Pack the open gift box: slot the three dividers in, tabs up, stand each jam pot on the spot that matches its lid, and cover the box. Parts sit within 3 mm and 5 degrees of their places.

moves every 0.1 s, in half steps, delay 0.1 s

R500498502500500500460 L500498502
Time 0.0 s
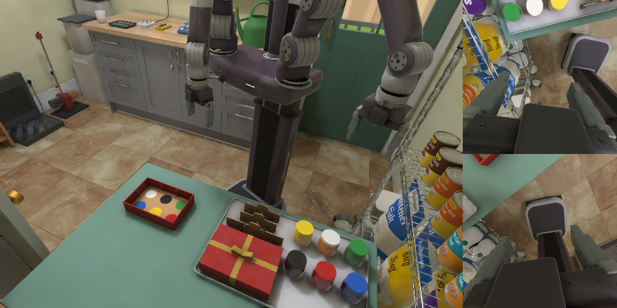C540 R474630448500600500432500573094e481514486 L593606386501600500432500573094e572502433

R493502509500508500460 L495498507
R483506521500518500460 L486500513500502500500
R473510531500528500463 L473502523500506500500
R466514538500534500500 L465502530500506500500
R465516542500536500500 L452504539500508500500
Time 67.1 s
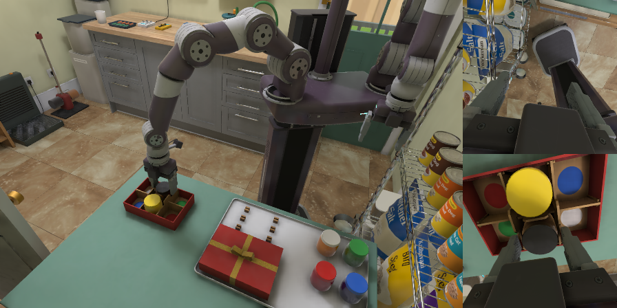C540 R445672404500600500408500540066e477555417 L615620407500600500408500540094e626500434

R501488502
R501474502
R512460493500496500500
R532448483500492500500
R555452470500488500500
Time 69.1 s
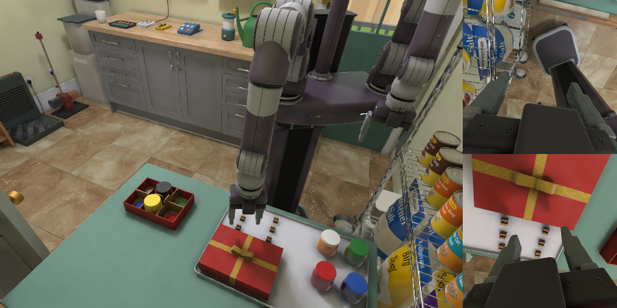C540 R517661360499600500400499493066e527539383 L615620407500600500408500540094e626500434

R595498447499484498500
R595498447499482498500
R594498445499482498500
R593500447500484497500
R594500445499484498500
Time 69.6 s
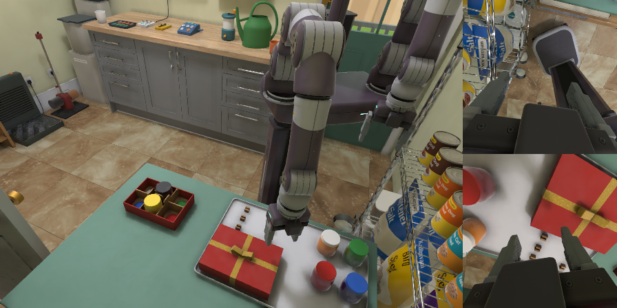C540 R542661345499600500402499478066e545543377 L615620407500600500408500540094e626500435

R593502447499484498500
R586506451499484498500
R574514458499486498500
R552518470499490498500
R529518485499494498500
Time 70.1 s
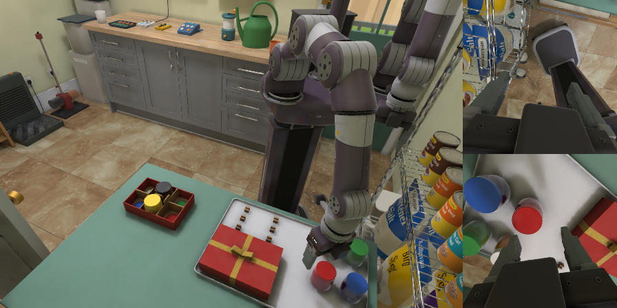C540 R564663332499600500406499465066e557551373 L616620407500600500408500540094e626500435

R512512496
R504506499
hold
hold
hold
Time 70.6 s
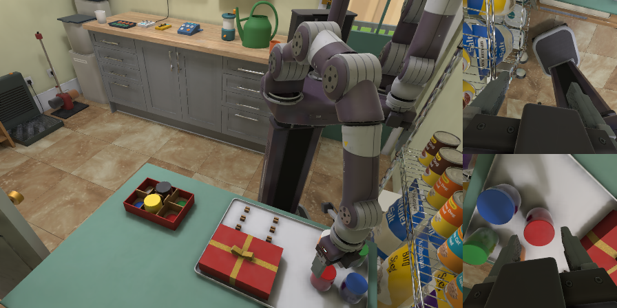C540 R566666331500600500407500464066e558553372 L615620407500600500408500540094e626500435

R501512502
R503524500
R503528500
R501522502499500498500
R501512504
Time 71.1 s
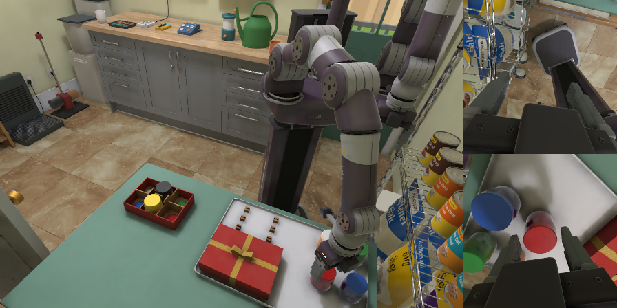C540 R567671331500600500407500464066e559558371 L615620407500600500408500540094e626500435

hold
hold
hold
R500498500500500500460
R500500500500500500460
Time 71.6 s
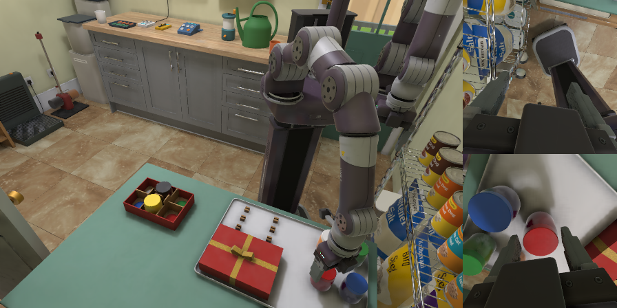C540 R567672331500600500407500464052e559559371 L615620407500600500408500540094e626500435

R500500503500500500460
R500500503500500500490
R500496503500500500490
R500484503500500500490
R501468502
R501444502
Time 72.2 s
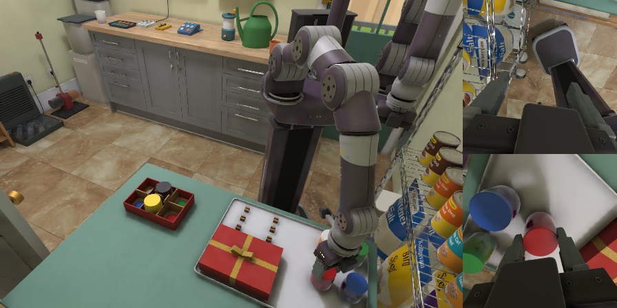C540 R567669331500600500407500464052e558556372 L615620407500600500408500540094e626500435

R497426502
R480416510
R457420520
R430448531
R409478542
